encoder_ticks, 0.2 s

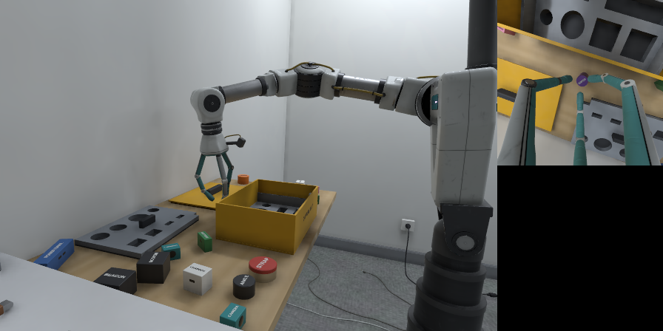R joints 108 3 -117 58 -70 85 149, 626 35 69, -3 -17 -98, 17 97 -18, 37, tips 0 -25 200, 21 13 200, -21 13 200. Torso joints 280. Base. Camera 165 810 343, 42 -89 -19, -90 -43 2
3277,2088,722,2707,1246,3010,3747,37,0,-25,200,21,13,200,-21,13,200,280,0,0,2048

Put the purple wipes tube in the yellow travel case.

3276,2089,721,2709,1245,3007,3748,37,0,-25,200,22,12,200,-22,12,200,280,0,0,2048
